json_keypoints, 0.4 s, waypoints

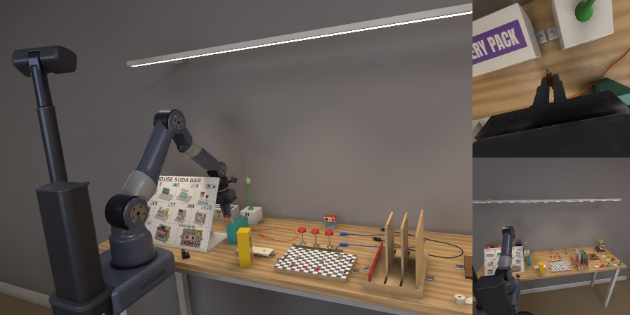R 586 -68 60, 19 0 -98, -1 -100 0, 11. Base. Camera -823 -947 618, 86 49 -18, 48 -87 -10
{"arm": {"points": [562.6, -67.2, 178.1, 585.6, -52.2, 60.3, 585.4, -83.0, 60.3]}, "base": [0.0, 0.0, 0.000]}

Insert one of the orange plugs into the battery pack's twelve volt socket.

{"arm": {"points": [568.2, -38.2, 163.0, 591.6, -28.0, 45.4, 591.3, -48.0, 45.3]}, "base": [0.1, 0.0, 0.000]}
